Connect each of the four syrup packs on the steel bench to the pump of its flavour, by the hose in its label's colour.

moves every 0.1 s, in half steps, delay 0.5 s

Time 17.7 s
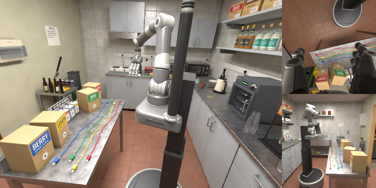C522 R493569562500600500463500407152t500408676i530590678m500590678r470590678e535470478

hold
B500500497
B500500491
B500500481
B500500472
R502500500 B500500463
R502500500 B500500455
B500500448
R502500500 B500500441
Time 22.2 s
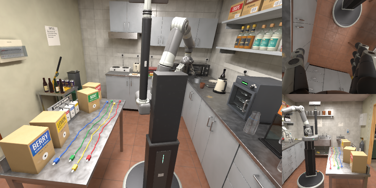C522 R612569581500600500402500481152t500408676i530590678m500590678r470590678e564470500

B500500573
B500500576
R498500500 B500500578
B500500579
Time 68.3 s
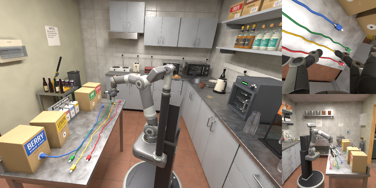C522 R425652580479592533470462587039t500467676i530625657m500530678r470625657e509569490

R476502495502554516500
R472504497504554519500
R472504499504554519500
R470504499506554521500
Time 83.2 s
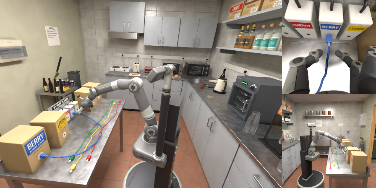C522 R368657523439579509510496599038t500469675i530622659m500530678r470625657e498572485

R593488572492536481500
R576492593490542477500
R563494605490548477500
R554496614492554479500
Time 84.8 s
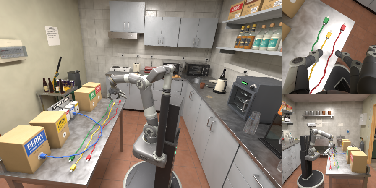C522 R434647592497588547597490524038t500468675i530622659m500530678r470625657e507570492

R490550519510512501500
R489536507
R494520501
R496508500
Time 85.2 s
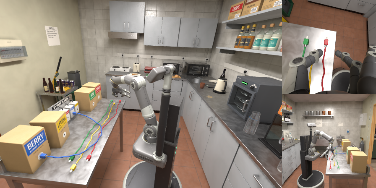C522 R442651611510582557599490497038t500468675i530622659m500530678r470625657e497573496

hold
hold
hold
hold
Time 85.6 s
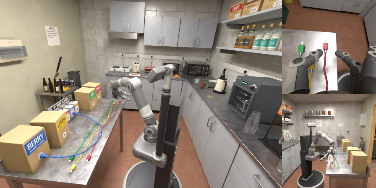C522 R441660616514579560599491489038t500468675i530622659m500530678r470625657e489577498

R499508510
R498518522
R497532532
R496538536
R497540524
R499538512
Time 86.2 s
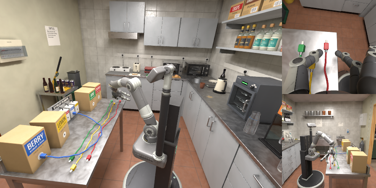C522 R441661616513578561599491489038t500468675i530622659m500530678r470625657e488578499

R500526504
R502518502
R502508500
hold
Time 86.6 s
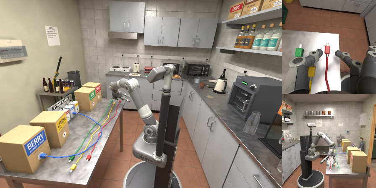C522 R440667622514579560599491489038t500468675i530622659m500530678r470625657e484581503

Rt500499501
hold
hold
Rt500507500i500503497m500492500
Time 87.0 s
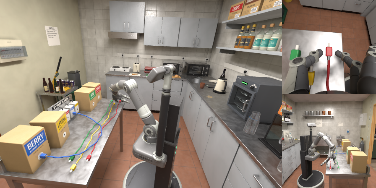C522 R440673623513578561599491489038t500469675i530622659m500530678r470625657e481583505

Rt500511500m500489500
Rt500512500m500489500
Rt500512500i500503497m500490500
Rt500508497i500502498m500487495r500498502
Rt500520490i500499501m500467483r500493506
Rt500532482i500496503m500451467r500493506
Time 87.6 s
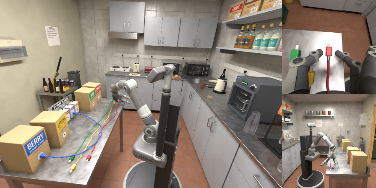C522 R440673623513578561599492489033t500470676i530622660m500526678r470625657e482583504

Rt500535480i500493505m500450465r500492506
Rt500535481i500492506m500449466r500492506
Ri500492506r500492506
Ri500492505r500492505
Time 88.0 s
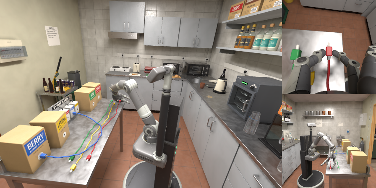C522 R440673623513578561599492489018t500478676i530621660m500519679r470624657e482583504

Ri500493504r500492505
R502504500500500498500i500495503r500492505
Ri500494503r500492505
Ri500494503r500492504
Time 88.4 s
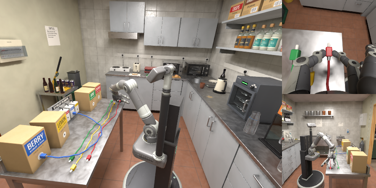C522 R440673623513578561599492489014t500480674i530614666m500518677r470615665e482583505

Ri500516489r500517488
Ri500521486r500521486
Ri500520485r500521485
Ri500511490r500512490
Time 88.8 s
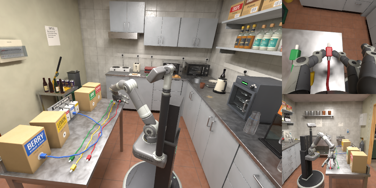C522 R440673623513578561599492490014t500480674i530605672m500518677r470604672e481583504

Ri500505495
Ri500506494
hold
hold
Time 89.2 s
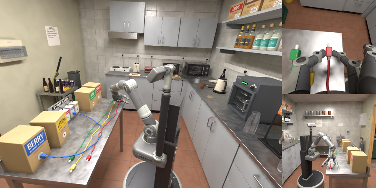C522 R440673623513578561599492490014t500480674i530619662m500518677r470618663e481583504

hold
hold
R504484498
R506462499498498498500
R498440500492484499500
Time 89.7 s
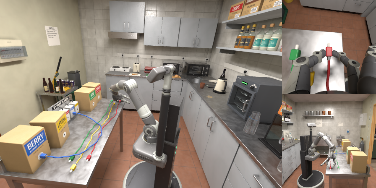C522 R440673623513578561599492490014t500480674i530622660m500518677r470626656e481583504

R488434501486470498500
R472442503482460496500
R454460501482454498500
R447478502484450500500
R450488501486448500500
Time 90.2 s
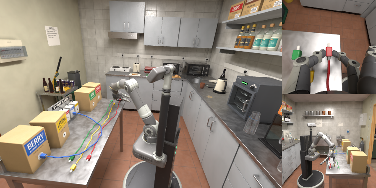C522 R440668623512579560599491492014t500480674i530622660m500518677r470626655e483582504

R450494501488448503500
R450500501489448505500
R452502501493448507500
R452504501497448510500
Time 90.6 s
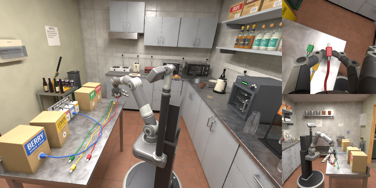C522 R432657623496586551596490524014t500480674i530622660m500518677r470626655e491579508

R452508501501448512500
R450510501503448512500
R446514500505448513500
R442516500506450515500
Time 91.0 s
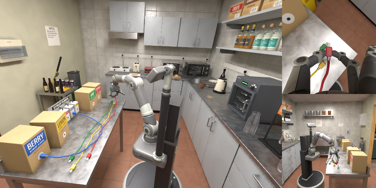C522 R421656623477589539579494561014t500480674i530622660m500518677r470626655e494581516

R441516504506456517500
R441514506506462515500
R445512508505476511500e493536544
R451508507503488506500e487532531
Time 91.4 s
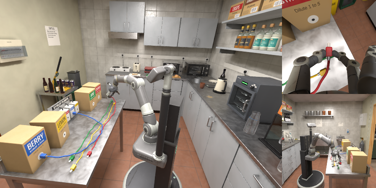C522 R407658623455586524546499589014t500480674i530622660m500518677r470626655e497586527

R465504504
R480504502
hold
hold
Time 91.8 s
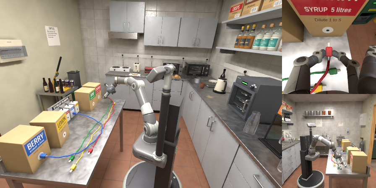C522 R396660623442580514521497598014t500480674i530622660m500518677r470626655e497591535

hold
hold
hold
R496496502500498500500
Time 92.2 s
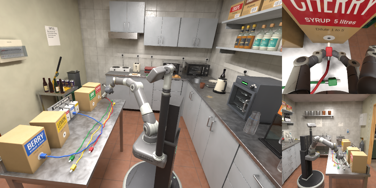C522 R389661624441579513518497598014t500480674i530622660m500518677r470626655e494597540

R490494503
R486496502500498500500
R484498502
R484500502
R484502502
R486500502
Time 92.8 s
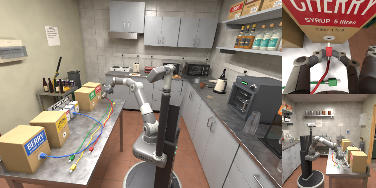C522 R389661624440579513518497598014t500480674i530622660m500518677r470626655e494597540

R488498503
R490500501
hold
R492500499
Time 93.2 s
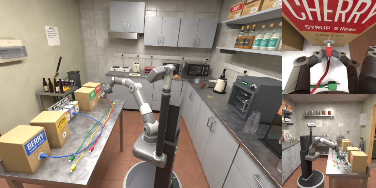C522 R385660625440579513517497599014t500480674i530622660m500518677r470626655e491600541

hold
R492502499
R486502498
R484502500
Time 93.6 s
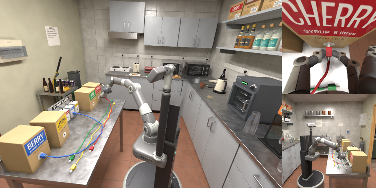C522 R384660625440579513517497598014t500480674i530622660m500518677r470626655e489601542

R482502502
R475504503
R472506503
R468508503
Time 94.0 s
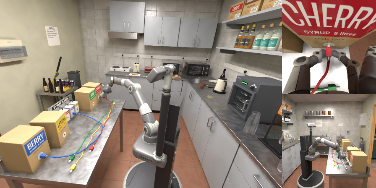C522 R383660625440579513517497598014t500480674i530622660m500518677r470626655e489602542

R474506501
hold
R474506501
hold
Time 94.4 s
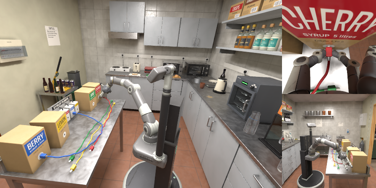C522 R382660626441579513517497598014t500480674i530622660m500518677r470626655e487604542

hold
R480504500
R488502497
R496500496
R503500494
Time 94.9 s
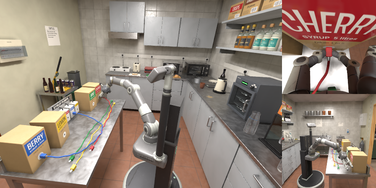C522 R381660626441580513517497598014t500480674i530622660m500517676r470626655e486605543

R505500494
hold
hold
Rt500518493i500503497m500471487
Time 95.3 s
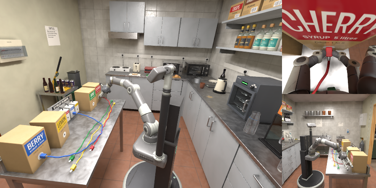C522 R381660626441579513517497598014t500480674i530622660m500518677r470626655e486604543

Rt500501500i500501500m500499500
R500500496t500499500m500501500
Rt500498500i500501499m500502500
Rt500496499i500499501m500502499
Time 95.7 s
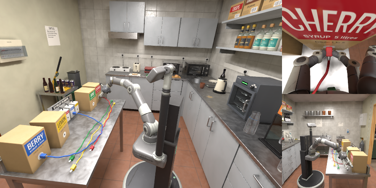C522 R381660626440579513517496598014t500480674i530622660m500518677r470626655e487603542

Rt500491500i500501500m500507500
Rt500491501i500502499m500509500r500499501
Ri500502498m500507500
Ri500502498m500503500
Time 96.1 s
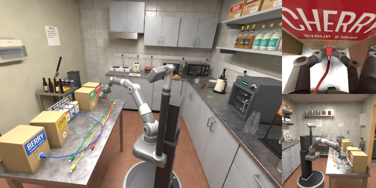C522 R381660626440579513517497598019t500479675i530621660m500521678r470626655e487603542

Rr500499501
hold
hold
hold
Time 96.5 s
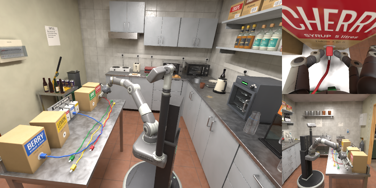C522 R381660625440579513517497599031t500472675i530622659m500527678r470626655e488603542

hold
R508492499
R523476496
R538458488500498498500
R549442477500496496500
R552446451500490496500
R547460419503484494500
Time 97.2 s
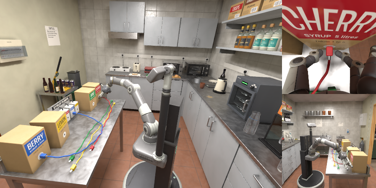C522 R381660625440579513517497599038t500469675i530624657m500530678r470625657e487603542

R538476395501480490500
R529486384501478488500
R523496384502476486500
R521498384502474486500
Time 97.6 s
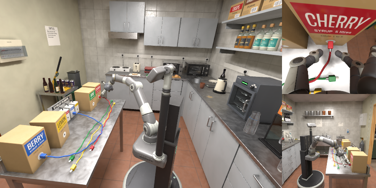C522 R390650622441580512514496599038t500469675i530624657m500530678r470625657e493596538

R517502383500472486500
R517502381500470486500
R517502381500468486500
R517502383499466488500
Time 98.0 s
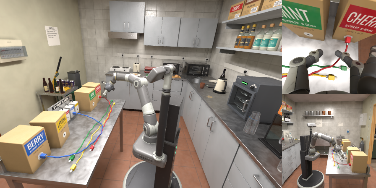C522 R398646598445583505499493600038t500469675i530624657m500530678r470625657e502582524

R517502383499464488500
R517502383499464490500
R519502381499464492500
R519502383499464494500
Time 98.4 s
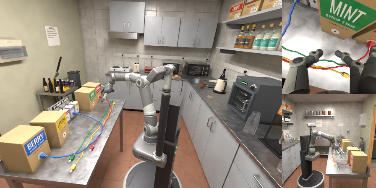C522 R402646572453588496478493597038t500469675i530624657m500530678r470625657e508575511

R519500383496464496500
R519500381494462499500
R521498384494464501500
R521498384494464503500
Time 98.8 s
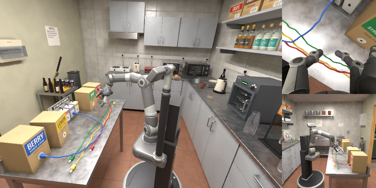C522 R407647543463591484450495586038t500469675i530624657m500530678r470625657e513570498

R521498384492466503500
R522498386489466505500
R522498386487466507500
R522500386487470507500
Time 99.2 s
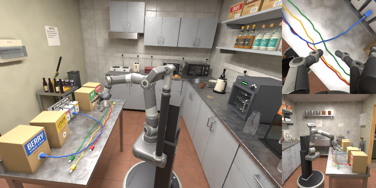C522 R411647520468591474431496572038t500469675i530624657m500530678r470625657e516568490

R523500384489472507500
R525500384489472507500
R525504384489474507500e518502468
R522508386489476507500e515502469
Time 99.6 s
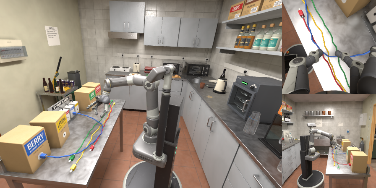C522 R417646491474588459413497549038t500469675i530624657m500530678r470625657e523567479

R518516391491480505500e512502481
R513526403491482505500e505500492
R504538426493486505500
R495548455496492504500
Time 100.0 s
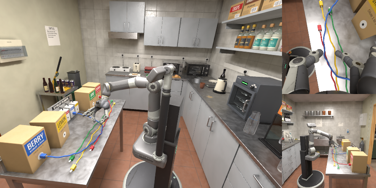C522 R422646468478584449406495532038t500469675i530624657m500530678r470625657e527567473

R488546479496494502500
R489534495
R494520501
hold
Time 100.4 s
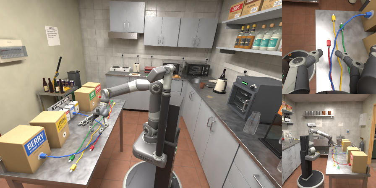C522 R425651445483580442402492518038t500469675i530624657m500530678r470625657e530567468

hold
hold
hold
hold
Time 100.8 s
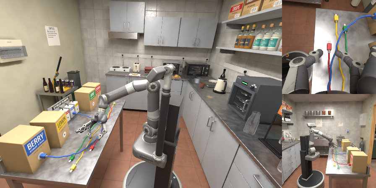C522 R423660441485578440401492514038t500469675i530624657m500530678r470625657e525567474

R495508491
R490518481
R487532472
R487540468500502502500
R490542477
R497536488
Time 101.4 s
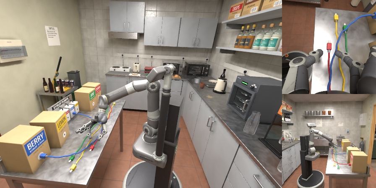C522 R423660441484578440401491515038t500469675i530624657m500530678r470625657e524567475

R500528496
R500518498
R500508500502500500500m500500501
hold
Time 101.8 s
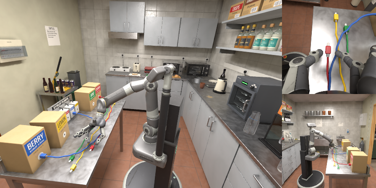C522 R421667435484578440401492515038t500469675i530624657m500530678r470625657e519567478

Rt500499501
hold
Rt500498501
hold
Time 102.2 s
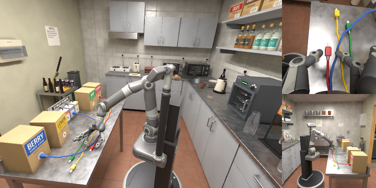C522 R420673433483578439402491515037t500469675i530624657m500530677r470625657e516567481

Rt500503500m500496500
Rt500511500m500488500
Rm500488500
Rt500512500m500495500
Rt500503499m500491497r500499501
Rt500514494i500495504m500472489r500496504
Rt500525487i500493506m500453476r500493506
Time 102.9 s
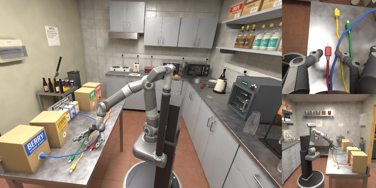C522 R420672433484578440402491515036t500470676i530624657m500528678r470625657e516567481

Rt500534481i500492506m500444464r500492507
Ri500492506r500491507
Ri500492506r500493505
Ri500492505m500446465r500494504
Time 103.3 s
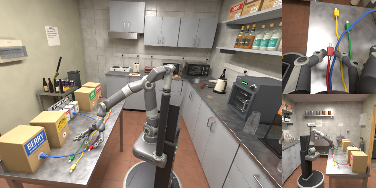C522 R420673434483578440402490515020t500480675i530624658m500524678r470624657e516567481

Ri500492505r500494504
Ri500492505r500494504
Ri500508494r500508494
Ri500519486r500515488
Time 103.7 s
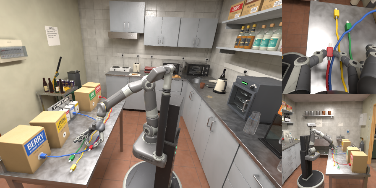C522 R420673434483578440402490515015t500483674i530614665m500520677r470614666e516567481

Rr500515488
Ri500512490r500512490
hold
hold
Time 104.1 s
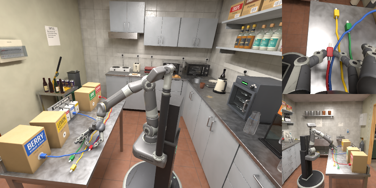C522 R420673433483578440402490515015t500483674i530605671m500520677r470607671e516567481

hold
hold
hold
hold
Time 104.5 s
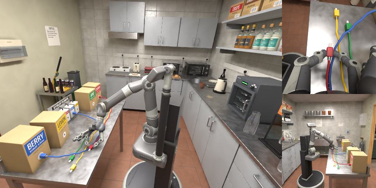C522 R420673433483578440402490515015t500483674i530625657m500520677r470624657e516567481

R506486501
R508464501
R503436506504508496500
R494420517509518495500
R474418539515526494500
R455430562517534492500
R441450576519540494500
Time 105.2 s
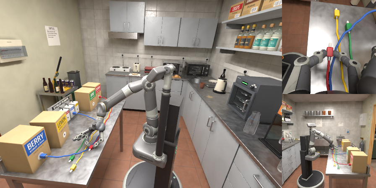C522 R420672434483578440402490515014t500482674i530626655m500520677r470626655e517567480

R439466582521544496500
R439482584520548500500
R441492584518550502500
R445500583517550506500
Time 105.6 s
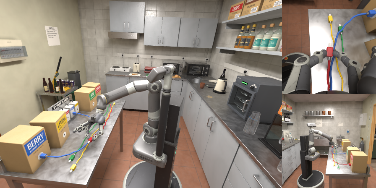C522 R418656438478583448404492527014t500482674i530626655m500520677r470626655e527567472

R445508583517550510500
R447514579515548512500
R450518575513546513500
R450520571510544517500
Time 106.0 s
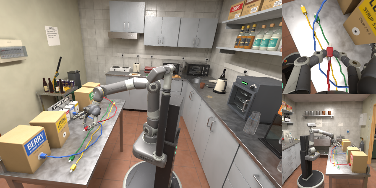C522 R405648456467589469418489556014t500482674i530626655m500520677r470626655e524567473

R449522565510540519500
R445526562510536519500
R439530560508534519500e447514547
R434532553506532519500
